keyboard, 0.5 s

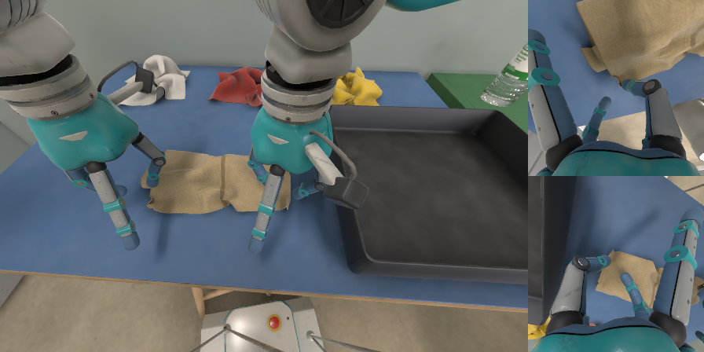R 28 228 161, 0 100 0, -92 1 40, 24, tips 0 -19 123, 93 0 111, 0 19 123, -92 0 112. L -179 226 163, 0 100 0, 93 0 37, 26, tips 0 20 123, 96 0 108, 0 -19 123, -90 0 114. Base. Head -9 52. Camera 278, 0 79 62, 100 0 0

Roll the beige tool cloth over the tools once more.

R> f2 s1 L> d7 f4 s3 e2
